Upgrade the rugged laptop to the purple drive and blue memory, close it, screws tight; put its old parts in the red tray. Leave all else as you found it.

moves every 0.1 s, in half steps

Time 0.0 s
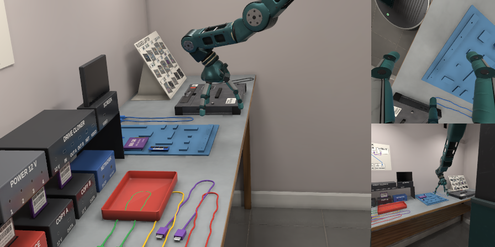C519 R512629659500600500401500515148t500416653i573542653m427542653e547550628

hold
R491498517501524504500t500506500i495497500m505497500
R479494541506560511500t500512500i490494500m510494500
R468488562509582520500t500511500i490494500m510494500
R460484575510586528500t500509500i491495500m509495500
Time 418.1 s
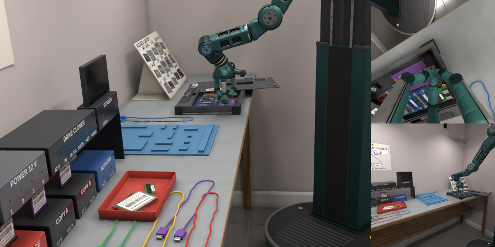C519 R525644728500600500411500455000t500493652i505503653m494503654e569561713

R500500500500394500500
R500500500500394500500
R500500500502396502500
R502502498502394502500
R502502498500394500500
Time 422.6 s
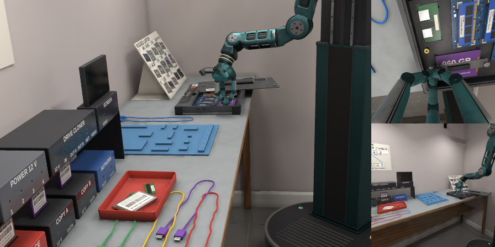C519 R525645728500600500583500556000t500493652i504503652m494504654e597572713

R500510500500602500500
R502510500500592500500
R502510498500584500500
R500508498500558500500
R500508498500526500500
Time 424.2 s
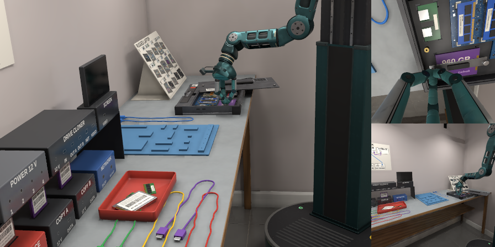C519 R525644728500600500577500563000t500493652i505503653m494503654e598572713

R498500502500394500500
R500500502500394500500
R500500502500394500500
R500500500500394498500
R500500500500394498500
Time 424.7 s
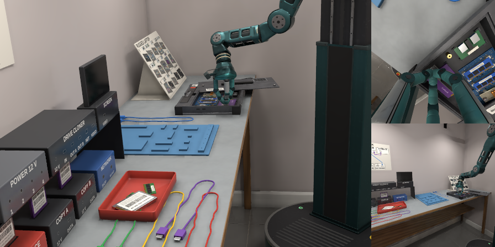C519 R525644728499600500488500599000t500493652i505503653m494503654e581566720

R498500500500394498500
R498500500500394498500
R500498500502394498500
R500498500502394500500
R500500498500394500500
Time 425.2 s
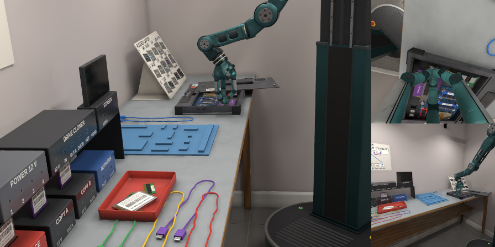C519 R525644729499600500406499533000t500493652i505503653m494503654e567559719

R500500498500394500500
R500500498502394500500
R500500498502396500500
R500500500502396500500
R500500500502394500500
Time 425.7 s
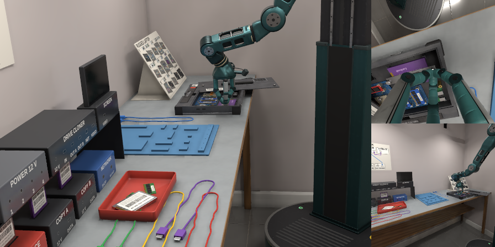C519 R525644728500600499421499438000t500493652i505503653m494503654e572563711

R500500498502394500500
R500500498500394500500
R502500500500394500500
R502502500502396502500
R502502498500394502500
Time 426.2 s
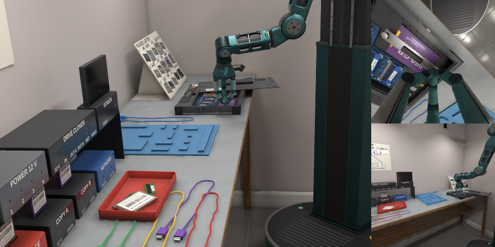C519 R525644728500600500500500400000t500493652i505503653m494503654e589570707

R500500498500394502500
R500500500500394502500
R500500500500400502500
R500500500498410502500
R502502500498418502500
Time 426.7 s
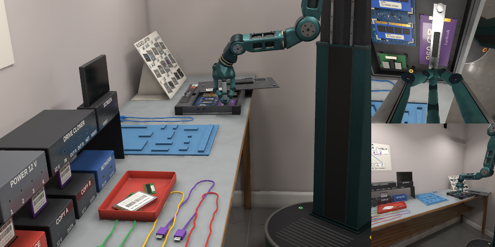C519 R525644728501600500582499443000t500493652i505503653m494503654e603573708

R500500500500446502500
hold
R500500500500496502500
hold
hold
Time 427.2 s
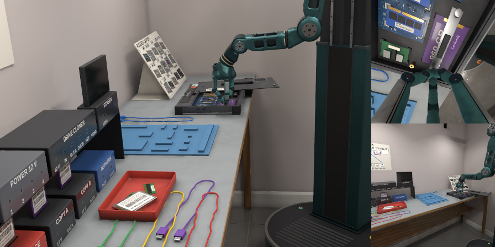C519 R525644728500600500593500464000t500493652i505503653m494503654e605574708

R500508500
R502514500500506498500
R502512500500534498500
R502510498500562498500
R500510498498580500500i479488484
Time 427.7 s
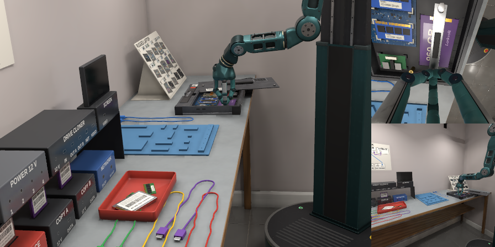C519 R525645728500600500578500437000t500493652i505503653m494503654e603573708

R500510498498596500500
R500510498500606498500
R500508498500608498500
R500508498500608498500
R500508498500606498500
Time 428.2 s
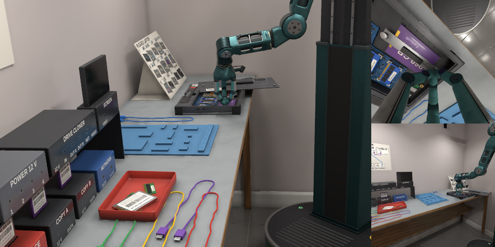C519 R525645729499600500491500400000t500493652i505503652m494503654e589570707

R498508498500606498500
R498508498498608498500
R498508498498608498500
R498508498500608498500i479488485
R498508498500608498500i477487485m524486483
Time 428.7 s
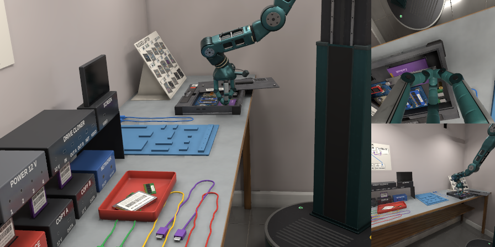C519 R525645729499600500411500455000t500493652i505503652m494503654e571563711

R498508498498606500500
R498508498498606500500
R498508498498608500500i479488485m523487483
R498508500498608500500
R498508500498606500500
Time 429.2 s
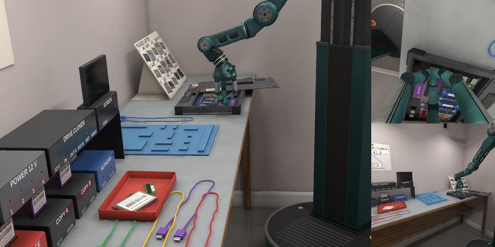C519 R525645728500600500414500551000t500493652i504503652m494504654e566559719

R498508500500606500500
R498508500500608500500
R498508500498608500500
R498508500498608502500i478487484m524486482
R498508500500608502500
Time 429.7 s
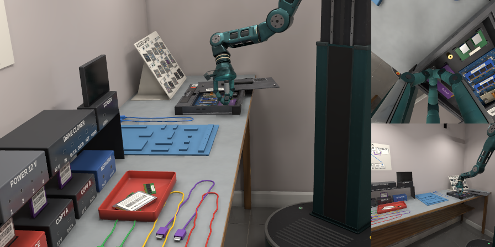C519 R525645728500600500497500600000t500493652i504503652m494504654e580566721

R498510500500608500500
R500510500500608500500
R500510500500606500500
R500510500500606500500
R500510500500608500500
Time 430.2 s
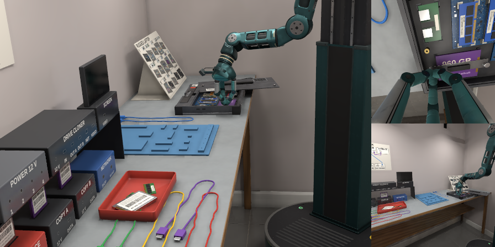C519 R525645728501600500583499556000t500493652i504503652m494504654e596572714

R502510500500604502500
R502510500500592502500
R502510500500582500500
R500508498500560500500
hold
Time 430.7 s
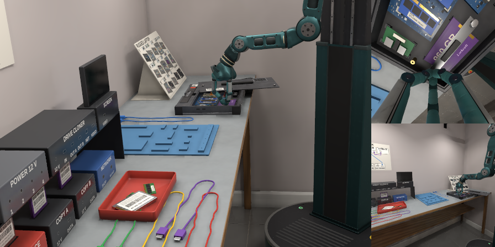C519 R525645728499600499599501488000t500493652i505503653m494504654e604574709

R500508498500506500500
hold
hold
R500504500
R502498500
R502494500500478498500
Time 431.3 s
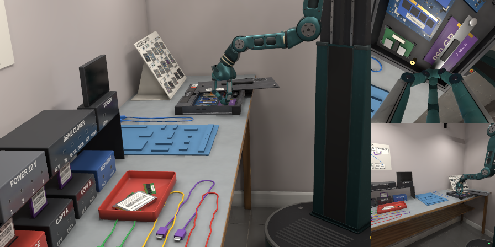C519 R525645728499600499599501488000t500493652i505503653m494503654e605574708

R502496500500446498500i478488484m523487483
R500498500500424500500
R498500500500408502500
R498500502500398502500
R498498502500394500500
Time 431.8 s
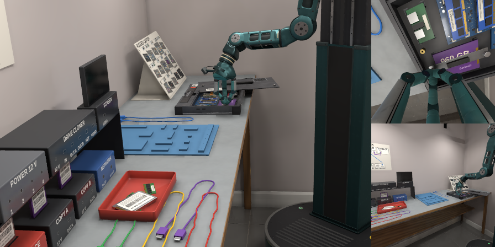C519 R525645728500600500582500557000t500493652i505503653m494503654e599573712

R498498502500394500500
R498500502500394500500
R500500500500394500500
R500500500500394498500
R500500500500394498500
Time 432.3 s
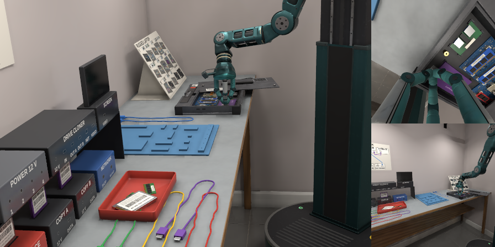C519 R525645728499600500496500600000t500493652i505503653m494503654e582567720

R500500502500394498500
R500500500500394498500
R500500500502394498500
R500498500502394500500
R498498500500394500500
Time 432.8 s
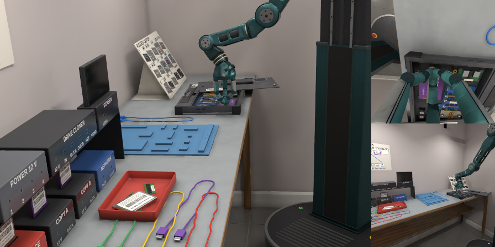C519 R525645729499600500413499550000t500493652i505503653m494503654e568560720

R498500498500394498500
R500500498502396500500
R500500498502396500500
R500500498502394500500
R500500498500394500500
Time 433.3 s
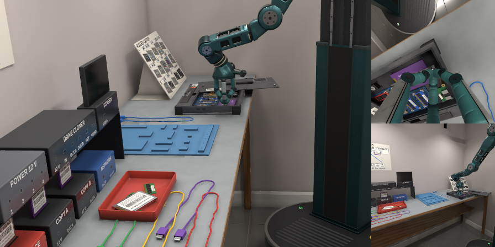C519 R525644728500600500412499453000t500493652i505503653m494503654e570562712

R502500500500394500500
R502500500502394500500
R500502498502396502500
R500502498500396502500
R502500500500394500500
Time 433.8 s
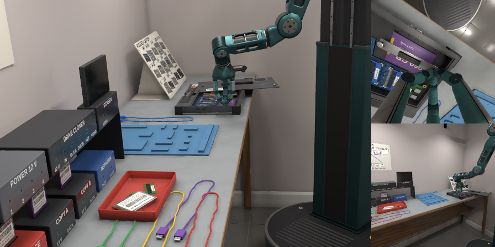C519 R525645728500600499492499400000t500493652i505503653m494503654e587570707

R502500500500394502500
R502502498500394502500
R500502498500396502500
R500500500500406502500
R500500500498414502500
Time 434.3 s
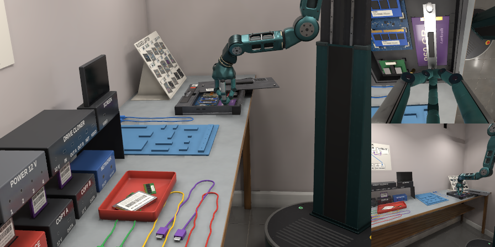C519 R525644728501600500578499438000t500493652i505503653m494503654e602573708

R500500500498434502500
R500500502499468504500
hold
R500500500
R500500500500500500500
hold
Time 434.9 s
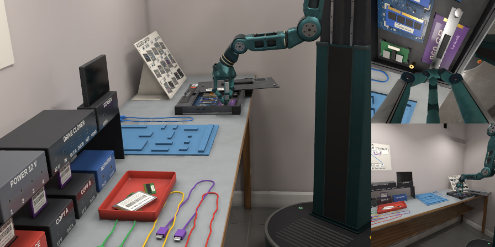C519 R525644728499600500593501464000t500493652i505503653m494503654e605574708

hold
R500508500
R500514498500506498500
R500510498500534498500
R502510498498562500500i477487484m524486483
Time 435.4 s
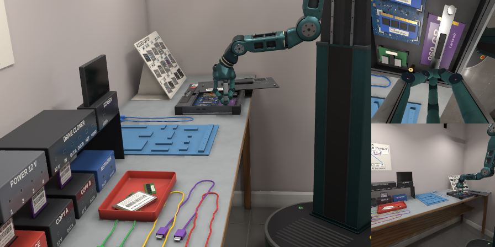C519 R525645728500600500586500449000t500493652i505503653m494504654e604573708

R500510498498580500500
R500510498500594498500m524486482
R500510498500604498500
R500510498500608498500
R501510496500608498500
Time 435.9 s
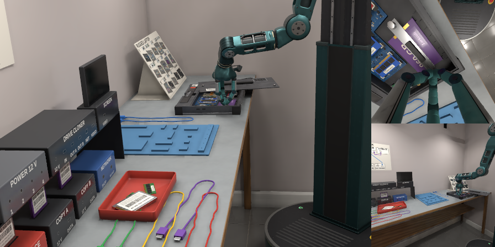C519 R525645729499600500511500401000t500493652i505503653m494503654e593571707

R499510496500608498500
R498510498500608498500
R498510498498608500500
R498510498498606500500
R498510498498606498500
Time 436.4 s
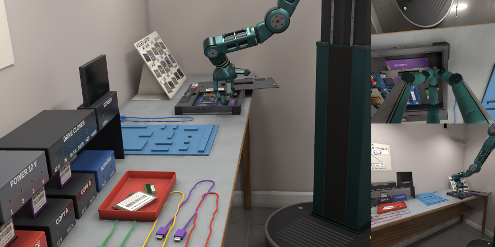C519 R525645729499600500422499437000t500493652i504503652m494504654e574565710

R496508497498608498500
R496508497498608498500
R496508497500606500500
R498508500500606500500
R498508500498608500500
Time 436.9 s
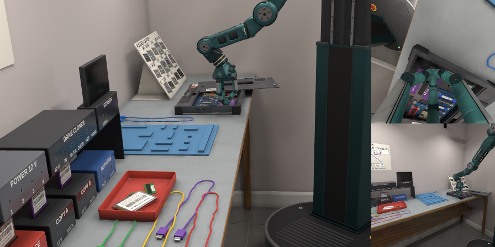C519 R525645728500600501403499523000t500493652i504503653m494504654e565558718

R498508500498608500500
R498508500498606500500
R498508500500608502500
R498510500500608502500
R498510502498606500500
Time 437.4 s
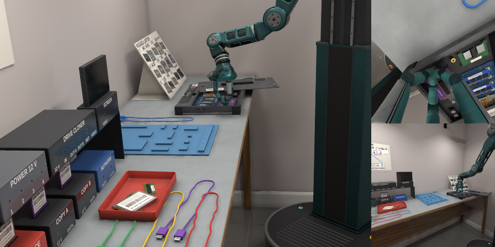C519 R525645728500600501467499595000t500493652i504503653m494504654e576564721

R498508502498608500500
R498510500500608500500
R500510500500608500500
R500510500500608502500
R500510500500608502500
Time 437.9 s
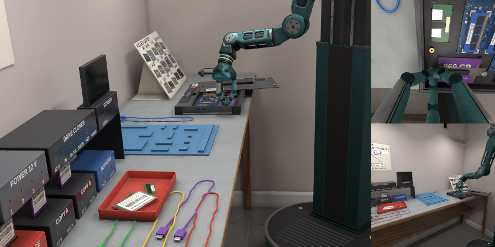C519 R525645728500600500570500571000t500493652i504503653m494504654e594571715

R500510500500606500500
R502510500500602500500
R502510500500592500500
R502510500500584500500
R502508498502558500500
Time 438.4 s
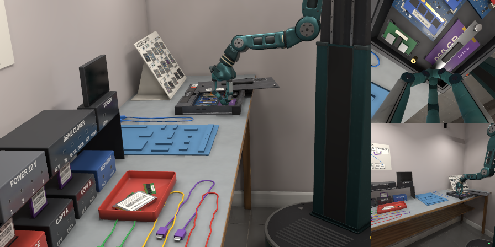C519 R525645728500600499600500499000t500493652i505503653m494504654e604573709

R500508498502526500500
hold
hold
hold
R502502500
R502494500500494500500
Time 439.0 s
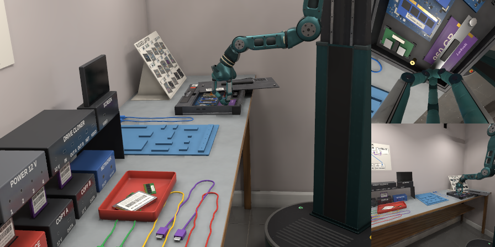C519 R525645728500600500599500487000t500493652i505503653m494503654e605574708

R502494500500466498500i478488484m523487483
R500498500500436498500
R500498500500416500500
R498498502498404502500
R498500502498396502500
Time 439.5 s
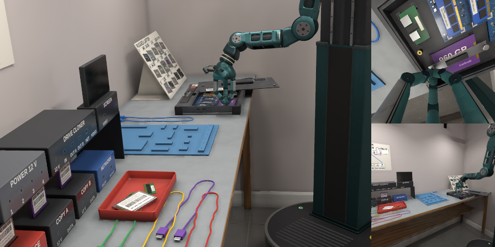C519 R525645728500600500588500547000t500493652i505503653m494503654e600573711

R498500502500394500500
R498500502500394500500
R498500502500394500500
R500500500500394500500
R500500500500394498500
